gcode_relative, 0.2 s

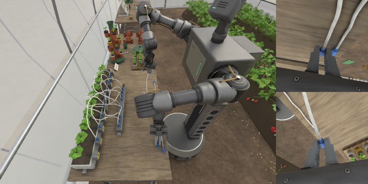R 378 -213 189, -9 -23 -97, 92 -38 1, 12. L 368 334 35, 5 57 -82, -100 8 0, 12. Base. Camera 474 627 884, 1 -66 -75, -100 3 -4

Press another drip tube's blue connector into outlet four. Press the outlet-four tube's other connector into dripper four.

T1 G91 G1 X6.4 Y8.4 Z11.2 A2.7 B-1.1 C-3.0 S0.1
T2 G91 G1 X1.1 Y-5.4 Z45.2 A-4.1 B0.1 C2.8 S0.0
